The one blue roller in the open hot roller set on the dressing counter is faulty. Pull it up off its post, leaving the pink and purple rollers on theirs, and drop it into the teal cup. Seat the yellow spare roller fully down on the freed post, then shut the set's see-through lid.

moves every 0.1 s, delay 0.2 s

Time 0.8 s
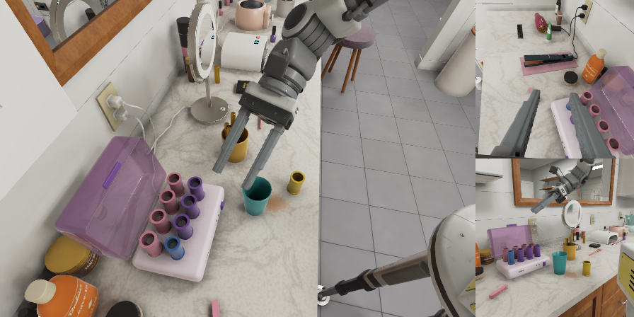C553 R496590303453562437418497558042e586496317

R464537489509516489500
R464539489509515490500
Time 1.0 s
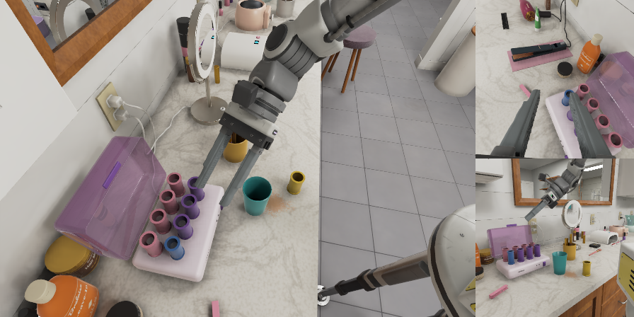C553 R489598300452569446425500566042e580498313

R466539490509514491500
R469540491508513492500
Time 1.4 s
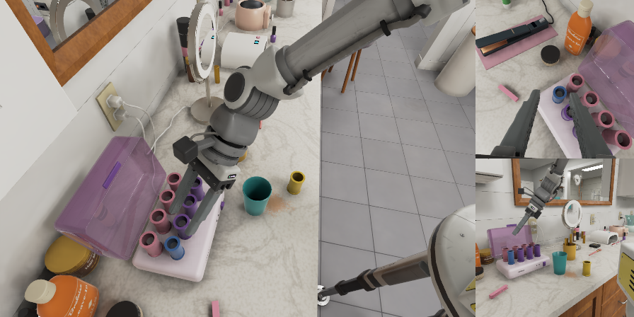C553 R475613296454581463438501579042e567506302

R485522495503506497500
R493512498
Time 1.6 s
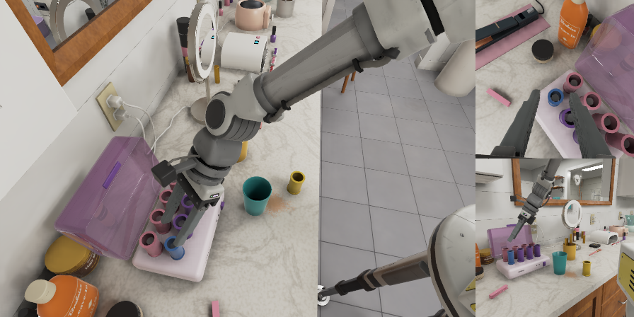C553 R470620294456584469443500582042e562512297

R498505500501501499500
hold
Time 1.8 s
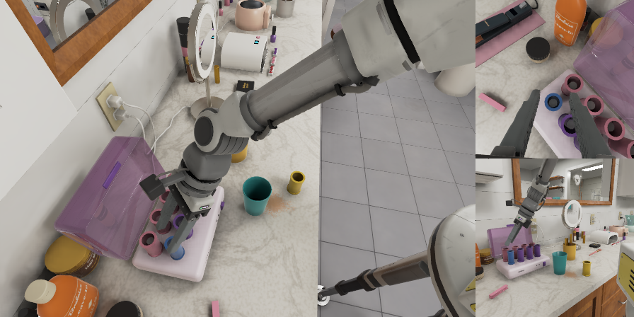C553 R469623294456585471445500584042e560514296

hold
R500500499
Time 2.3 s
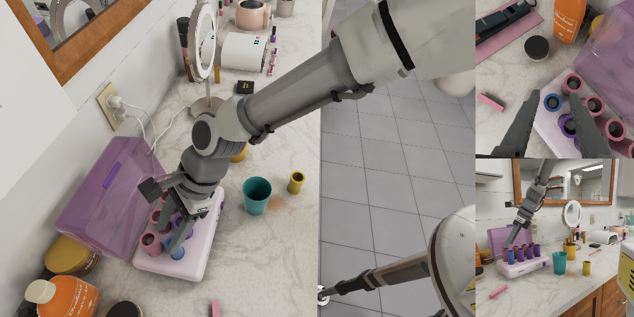C553 R468624294456585471445500584042e559514295

R500521500
R500525499
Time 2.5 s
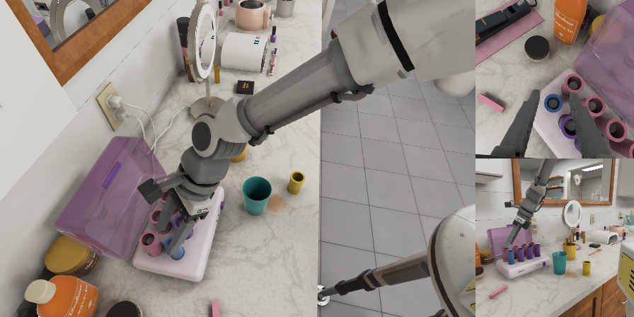C553 R468625294456585471445500584042e559516296

R501522500
R500516500
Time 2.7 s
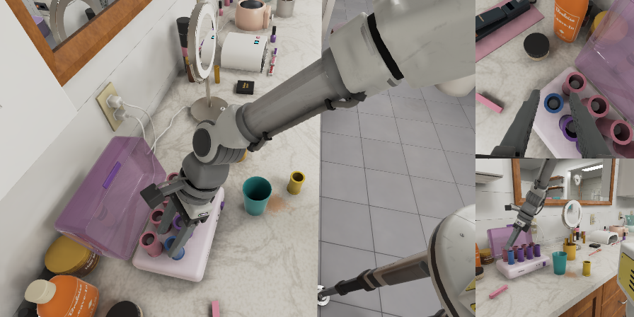C553 R468630294456585471445500584042e557519297

R500508500
hold
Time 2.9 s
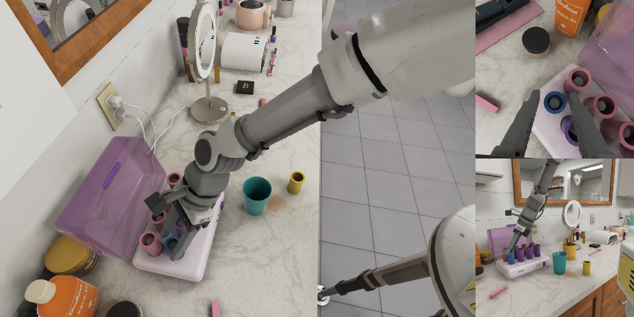C553 R469634293456585471445500584042e556521298

hold
R500500501500500500460
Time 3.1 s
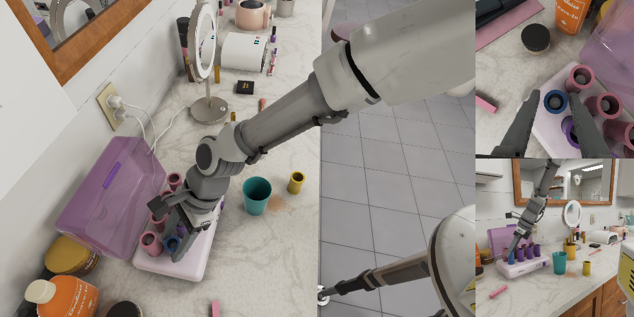C553 R468635293456585471445500584042e556522298

R500500501500500500460
R500500500500500500462
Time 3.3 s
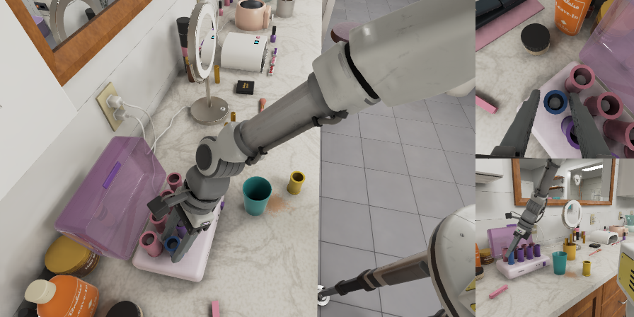C553 R469635293456585471445500584042e556522298

hold
hold
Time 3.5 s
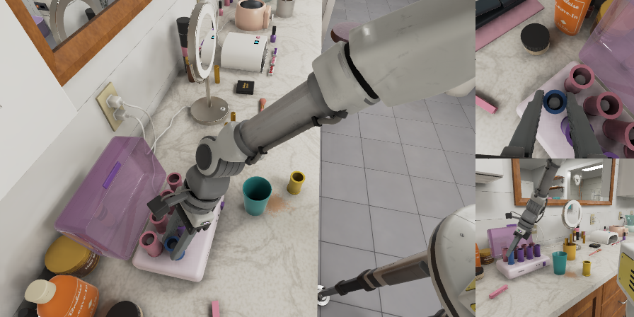C553 R469635294456585471445500584029e556522298

hold
hold
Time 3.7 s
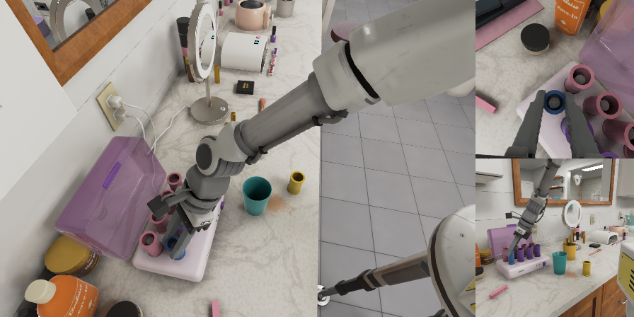C553 R468635294456585471445500584027e556521298

R500496500
R500491500
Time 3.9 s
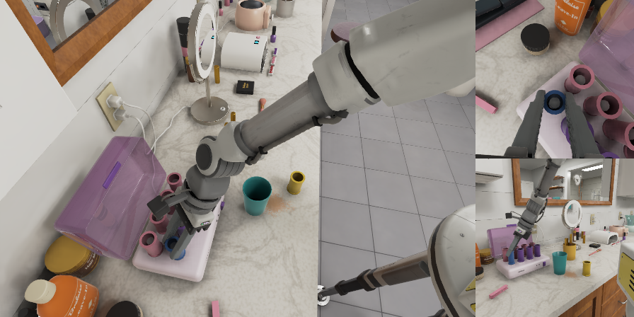C553 R468635293456585471445500584027e556521298

R500479500
R500467500
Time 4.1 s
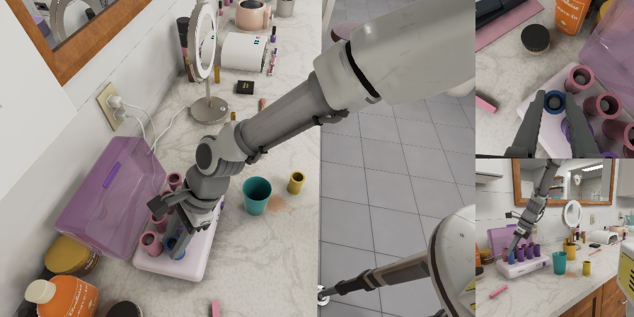C553 R468634293456585471445500584027e557520298

R502458502500503500500
R505455505500507500500
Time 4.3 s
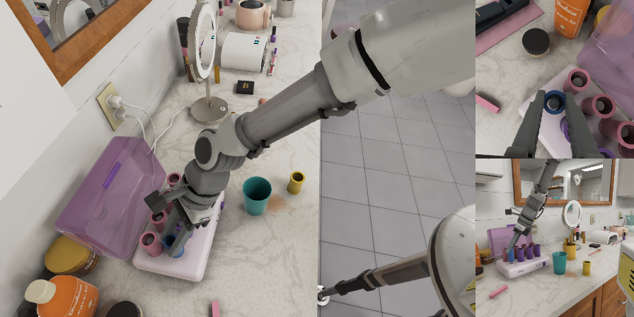C553 R468627294456585471445500584027e558516296

R513461511500511500500
R523473520500514500500
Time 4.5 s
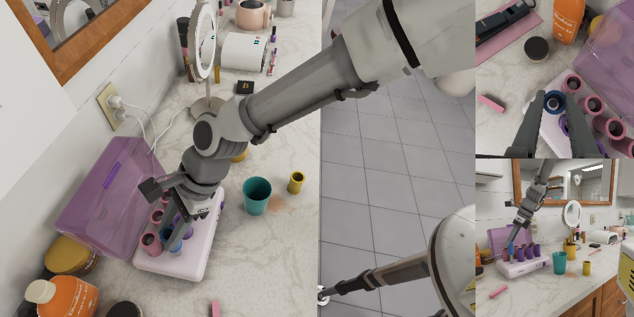C553 R469618294454585473449500586027e562510294

R531487526500517500500
R535495529500519501500
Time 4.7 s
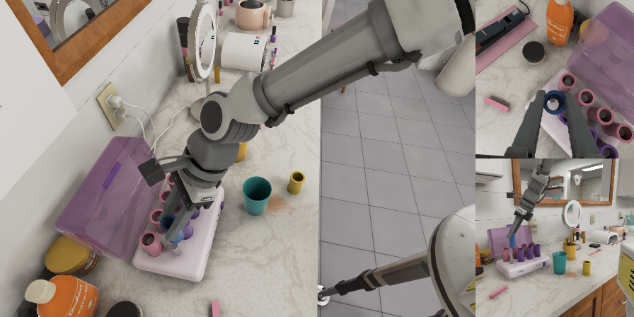C553 R473612298452585478457500591027e567503293

R535500528500519501500
R535501529500519500500
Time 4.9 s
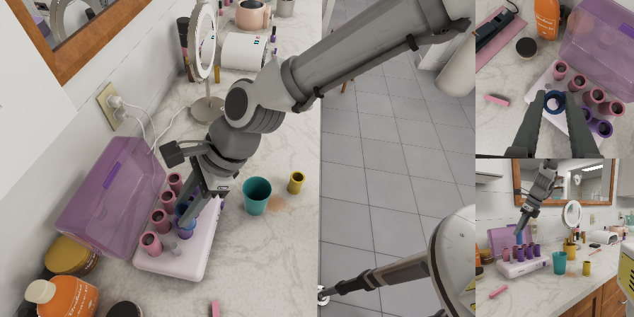C553 R480611304449584484470500595027e572498295

R534501529500519500500
R533502528500519500500
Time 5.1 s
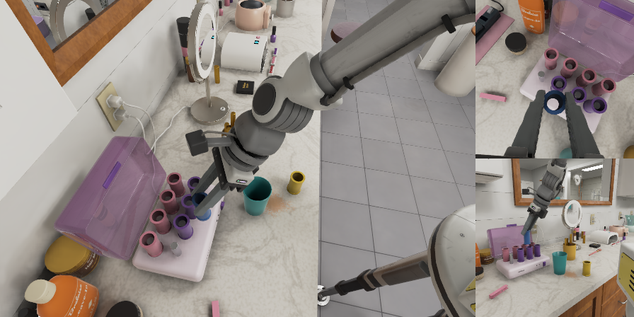C553 R487611310447584491483500599027e576494298

R531504526500517500500e523493529
R527506521500513499500e525499541
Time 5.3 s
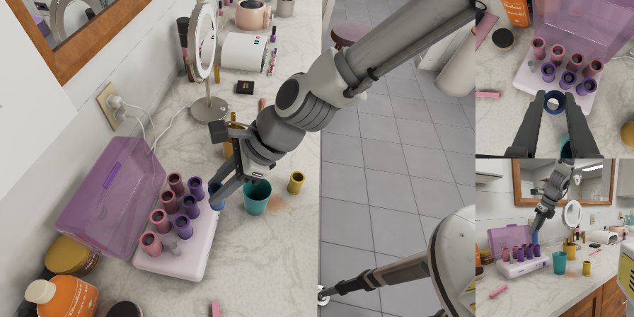C553 R494611315446584498496500600027e581492302

R522506517500510500500e525505545
R520505515499509500500e523507540
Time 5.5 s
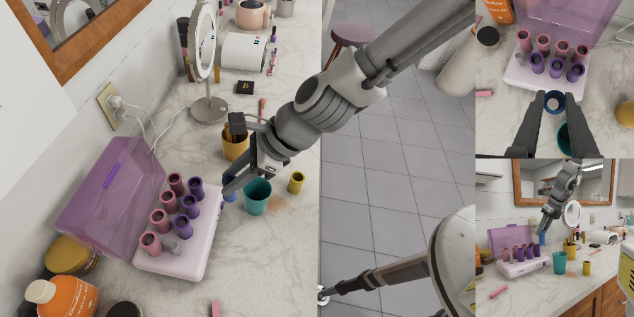C553 R500612320446584504506499600027e586491309

R521508517499510501500e522510537
R526514521500512500500e521514539
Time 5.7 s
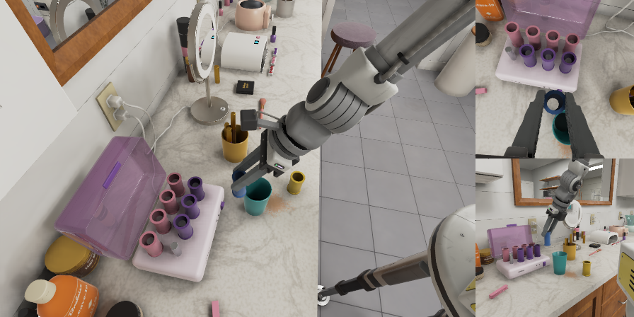C553 R504613323446584507513500599027e591493318

R523515520500511501500e517515534
R515513512500507501500
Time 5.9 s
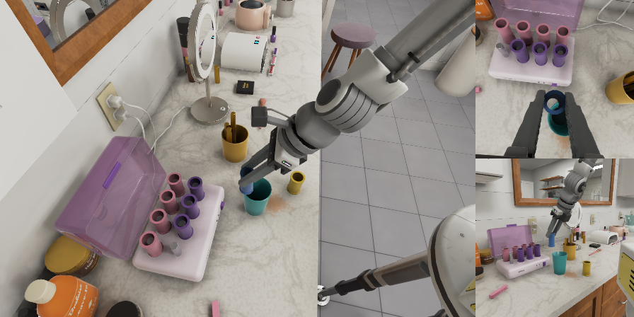C553 R509616327447584512521500598027e595495326

R507509505
R502504502500501500500
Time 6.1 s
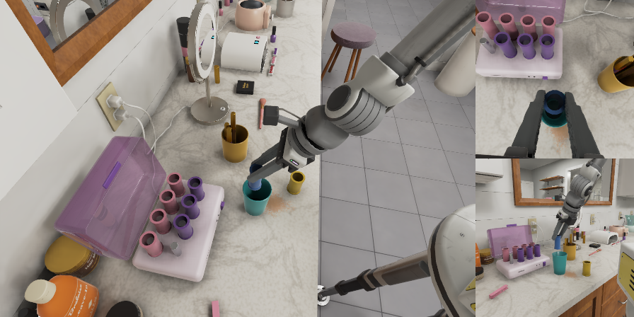C553 R512618330447584514527500596027e598498331

hold
hold
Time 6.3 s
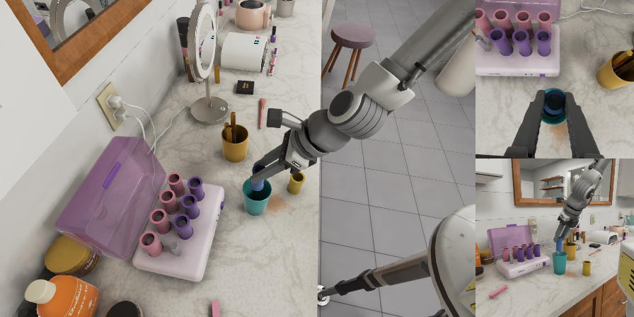C553 R513620331447584515527500596027e598499332

hold
R500506500
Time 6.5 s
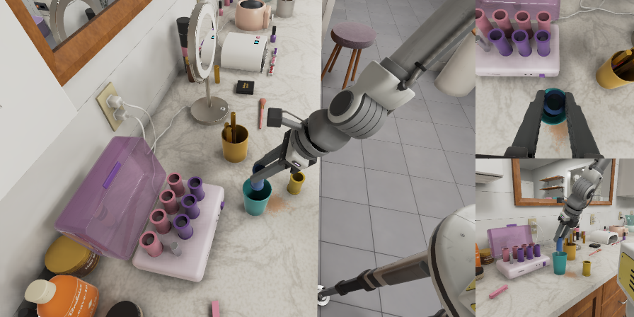C553 R513619331447584515527500596027e598499332

R500512500
R500522500
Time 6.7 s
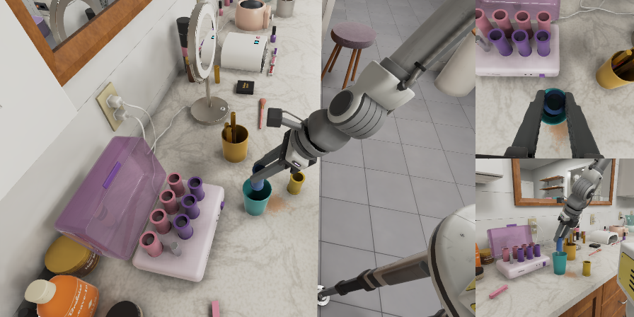C553 R513620331447584515527500596027e598499333

R500527500
R500524500
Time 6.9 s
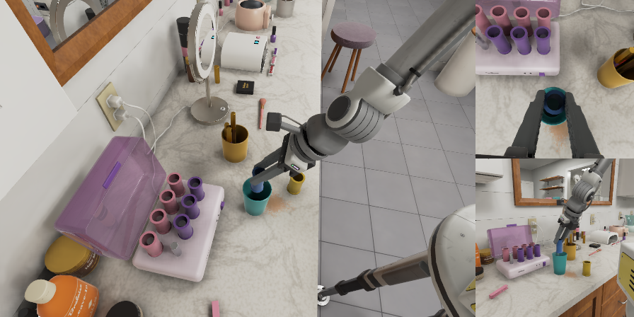C553 R513624331447584515527500596027e597503336

R499517500
R500508500
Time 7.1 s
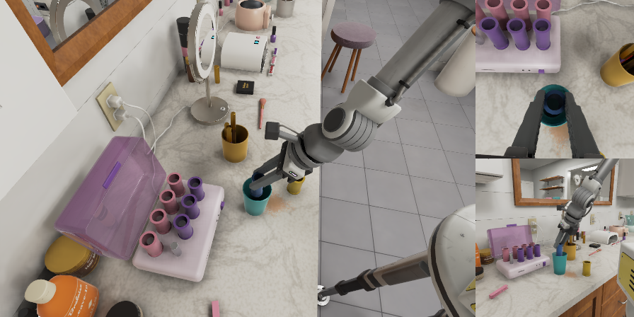C553 R513630331447584515527500596027e596509340

R500503500
hold
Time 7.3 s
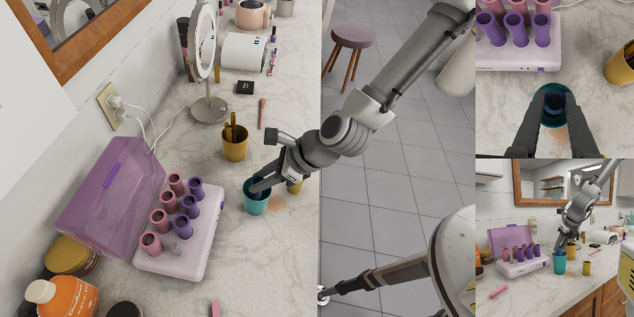C553 R513632331447584515527500596027e595511341

hold
R500500500500500500527
hold
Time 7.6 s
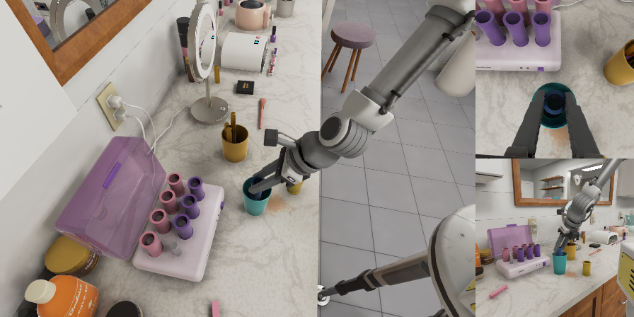C553 R513632331447584515527500596027e595511341

hold
hold
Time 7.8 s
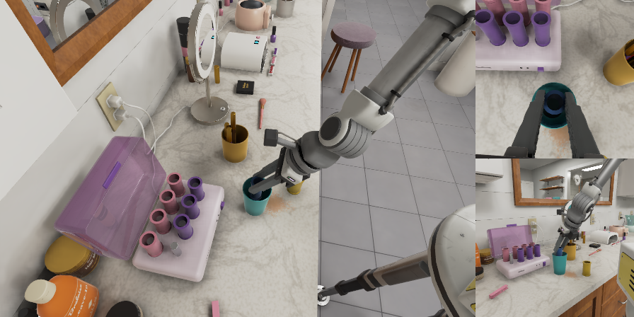C553 R513632331447584515527500596037e595511341

hold
hold
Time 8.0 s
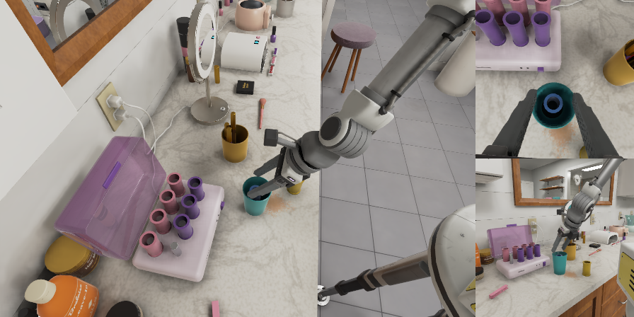C553 R513632331447584515527500596054e595511341

R500497500
R500491500500501500500
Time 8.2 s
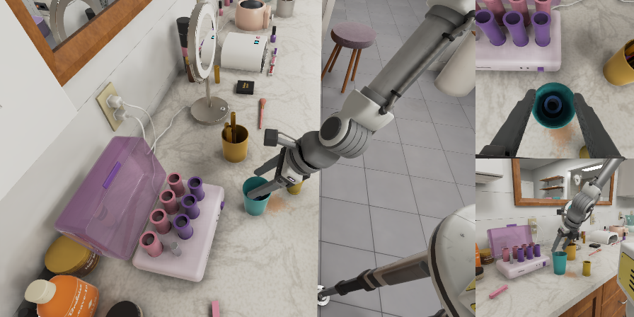C553 R513632331447584515527500596054e595511341

R504483502500502500500
R511476505501503501500
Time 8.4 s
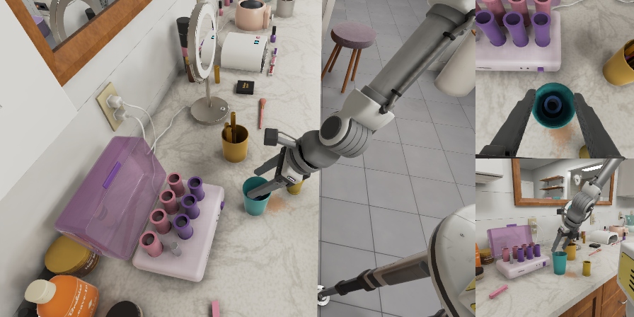C553 R513630331447584515528500596054e595510340

R523478511501505501500
R537487517500507501500
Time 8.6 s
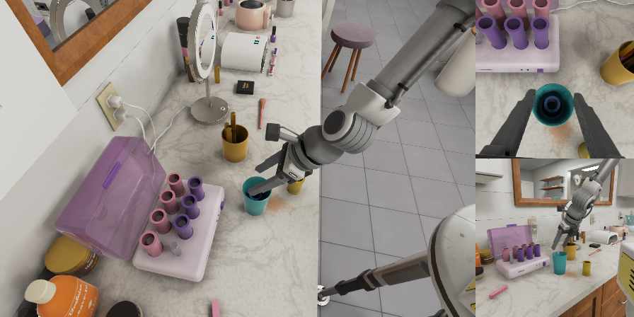C553 R515626331447583517530500595054e598505338

R545500521500508501500
R548511523501508502500
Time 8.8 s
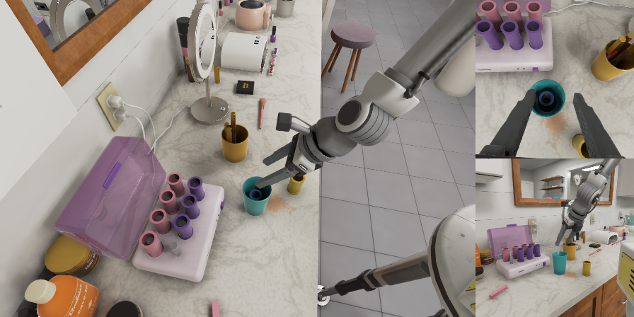C553 R521622335447583519534500594054e604502339

R542522520501508502500
R533529516500507501500
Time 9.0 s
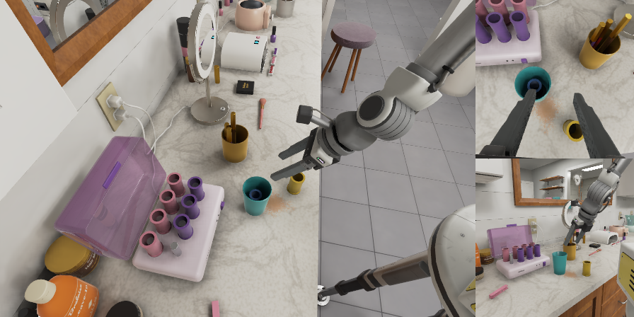C553 R531624339448582523540500592054e612503343

R522530510500505501500
R512524506500503500500
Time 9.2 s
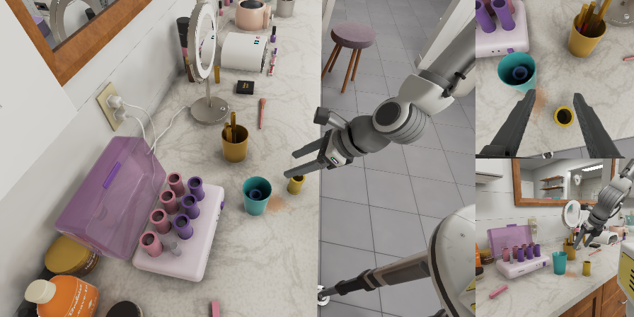C553 R538630343448581526544500590054e617509350

R506515502
hold
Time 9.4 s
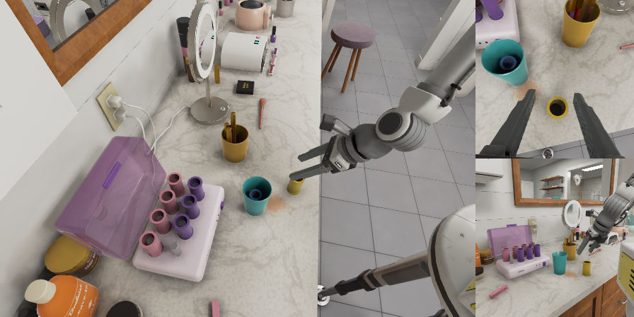C553 R541635344448581527546500589054e619515354

hold
R500500500
